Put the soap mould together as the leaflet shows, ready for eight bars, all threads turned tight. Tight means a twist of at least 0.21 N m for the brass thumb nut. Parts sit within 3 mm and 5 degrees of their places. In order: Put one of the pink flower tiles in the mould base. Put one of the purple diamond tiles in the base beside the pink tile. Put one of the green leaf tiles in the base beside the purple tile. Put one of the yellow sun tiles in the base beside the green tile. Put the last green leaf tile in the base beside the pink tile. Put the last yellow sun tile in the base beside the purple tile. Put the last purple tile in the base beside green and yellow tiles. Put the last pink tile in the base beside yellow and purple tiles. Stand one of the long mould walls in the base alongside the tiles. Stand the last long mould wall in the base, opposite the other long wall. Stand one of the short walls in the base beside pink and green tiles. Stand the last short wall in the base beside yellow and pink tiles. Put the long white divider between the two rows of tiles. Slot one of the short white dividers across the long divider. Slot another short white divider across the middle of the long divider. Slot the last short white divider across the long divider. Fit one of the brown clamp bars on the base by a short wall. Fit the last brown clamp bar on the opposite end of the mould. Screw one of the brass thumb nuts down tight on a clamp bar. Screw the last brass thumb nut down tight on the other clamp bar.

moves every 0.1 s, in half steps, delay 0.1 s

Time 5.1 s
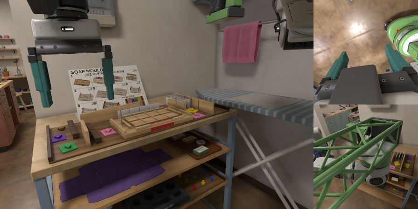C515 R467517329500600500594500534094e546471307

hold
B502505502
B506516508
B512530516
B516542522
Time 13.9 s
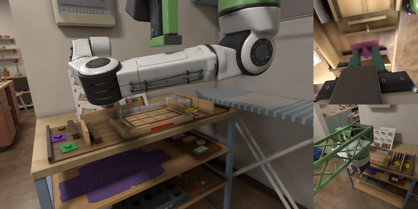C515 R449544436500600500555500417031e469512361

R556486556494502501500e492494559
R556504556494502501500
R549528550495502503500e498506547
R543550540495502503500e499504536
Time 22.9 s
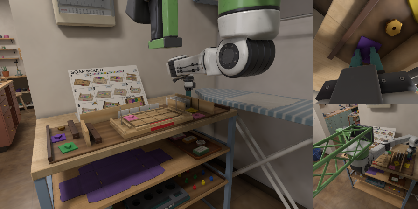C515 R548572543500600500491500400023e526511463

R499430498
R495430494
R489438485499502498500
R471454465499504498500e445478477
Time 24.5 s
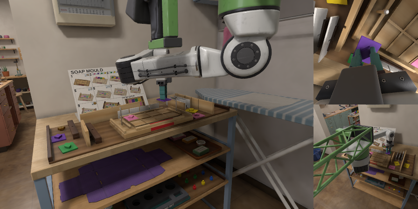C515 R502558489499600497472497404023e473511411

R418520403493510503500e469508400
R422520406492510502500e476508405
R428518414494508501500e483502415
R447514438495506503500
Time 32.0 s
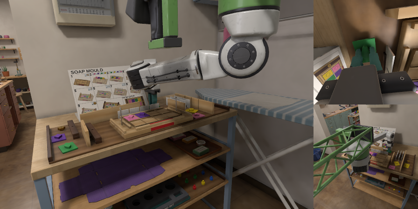C515 R491568512500600500561500421021e484515429

R502436466499466498500e479472472
R503450444498444496500e470490454
R501470420499420494500e461512430
R501488403501402493500e454508409
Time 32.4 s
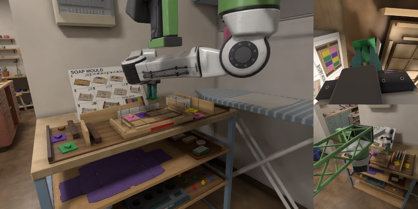C515 R491556503501600501582499442021e478513420

R502506394503394492500e454516391
R503520393503394492500e465532391
R504532399503400492500
R503536411504410494500
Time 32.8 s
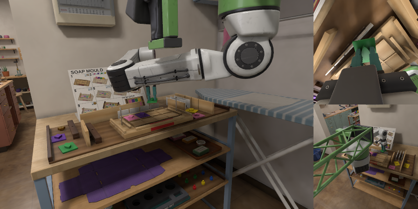C515 R492558482504600506599495513021e471519398

R502534437503434497500
R501526464501460497500
R503516483499482498500
R500508491500494500500
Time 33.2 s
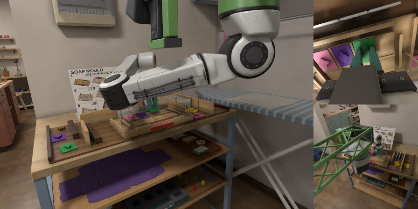C515 R492564471503600509585492552021e471526387

R500502496
hold
hold
R500500500
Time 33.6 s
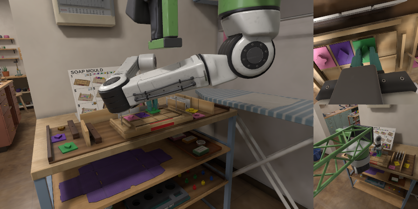C515 R492565470503600509585492553021e471526387

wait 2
R500500500
R501504502
R501508502
R500508500
R499506498
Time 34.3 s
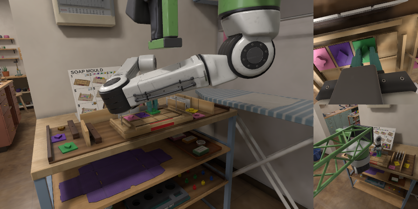C515 R492566470503600509585492553021e471527387

R500504496
R500504496496500502500e496486502
R499504498491500504500e494468516
R500504500486500504500e494468520
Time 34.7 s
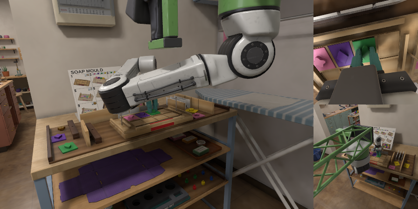C515 R492567469502600506585495553021e470525387

R501506502488500503500e497474521
R501504502493500503500
hold
hold
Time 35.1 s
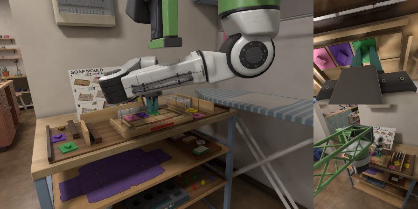C515 R492568470500600500585500553021e470521391

hold
R500502500500500500512
hold
hold
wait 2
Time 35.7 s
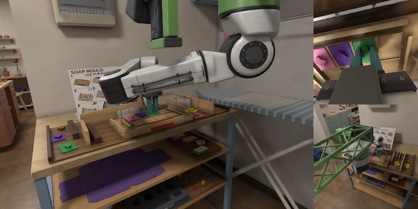C515 R492568470500600500585500553031e470521391

hold
hold
hold
R502478499e496482502
R505454502e494466507
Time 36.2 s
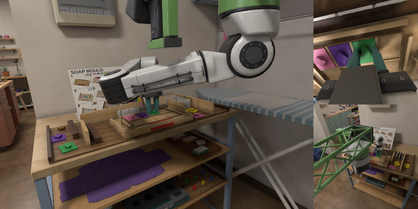C515 R492567470500600500585500553033e470520391

R519438509e494452516
R536434516500500500510
R561432527500502500500e509472558
R584436538e519490579
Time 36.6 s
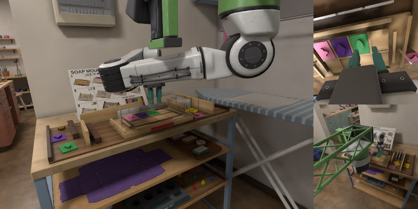C515 R499553473500600501585500553036e470512398

R603448547500504500500e528480595
R613464549e529450592
R616488552500502500500e533432591
R614514551499502498500e542458591
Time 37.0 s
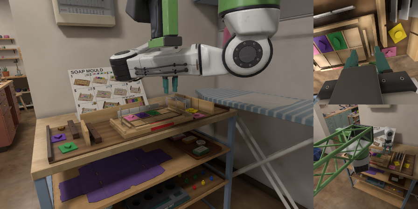C515 R522546483499600500586500551043e476503417

R608542547499502498500
R596570542499502498500
R572586533500502500500
R550588523
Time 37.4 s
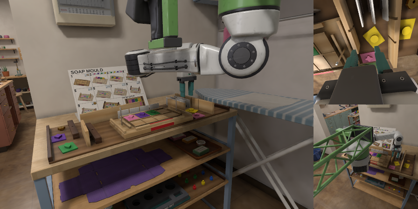C515 R541559492500600499587500549043e485508433

R527576512e516538515
R511556506
R501528502
hold
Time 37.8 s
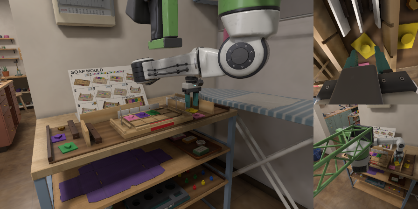C515 R545571494500600500587500549043e488514435

hold
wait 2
R500504500
R500510500
R498516501
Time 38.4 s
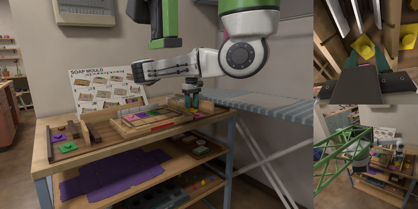C515 R545572494500600500587500549043e488515435

R498518501500502500470
R500514500
R500510500
hold
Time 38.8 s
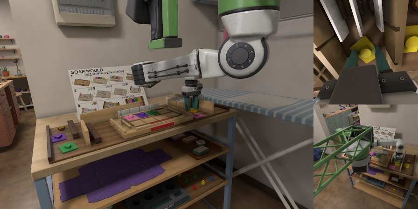C515 R545575494500600500587500549043e488516434

hold
hold
hold
hold
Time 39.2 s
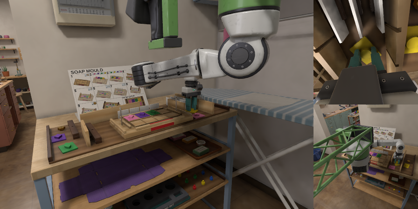C515 R545575494500600500587500549027e488517434

hold
R502474499
R502448499
R500428500e498460505
R495422498e494450501
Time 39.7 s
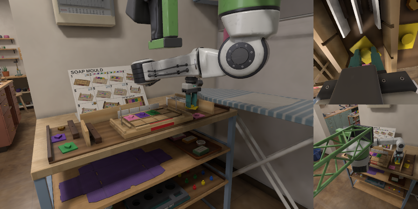C515 R545566494500600500587500549027e488512435

R483420492500506500500
R465424485500512500500
R440432475500520500500
R418442465500528500500
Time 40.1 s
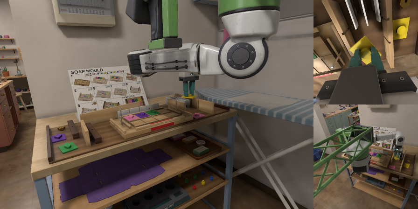C515 R538551491500600500591500541027e483503430

R398454456497534499500
R391464454494538501500
R393482454492536502500
R407502461493532503500
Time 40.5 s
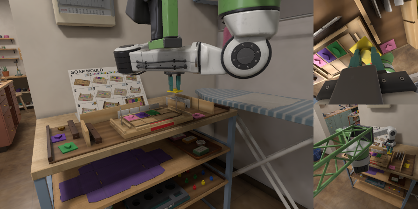C515 R517543482500600497599501517027e475501415

R500500500500500500500
hold
hold
hold
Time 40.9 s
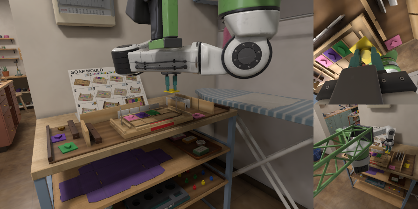C515 R517544482500600497599500516027e475501415

hold
R496498500
R500498500500500500500
hold
hold
hold
R500500500
hold
hold
hold
hold
hold
hold
R497498499
R500498500
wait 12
R500500500
hold
Re500496500
R502500499e501492497
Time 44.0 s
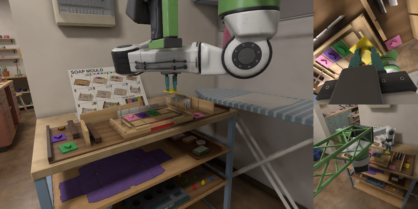C515 R517544482500600497599500516027e475501415

Re498488496
R502502499e500488496
hold
R500500500e500488496
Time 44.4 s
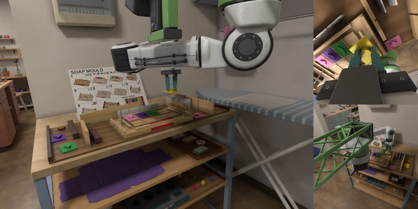C515 R517544482500600497599500516027e475499415

Re500484496
Re500478496
Re500480496
Re500482496
